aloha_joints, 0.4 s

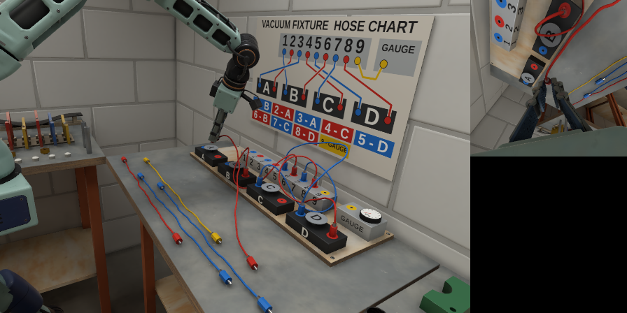R joints -2 43 -23 82 47 68 18, 613 6 996, 8 45 -89, -80 -50 -32, 14. Torso joints 386. Base. Camera -4 -705 1287, 66 66 -36, 72 -69 6
[-0.043, 0.755, -0.395, 1.433, 0.814, 1.192, 0.306, 0.10, 0.386, 0.000, 0.000, 0.000]

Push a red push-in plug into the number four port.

[-0.093, 0.751, -0.448, 1.298, 0.639, 1.092, 0.158, 0.00, 0.386, 0.000, 0.000, 0.000]
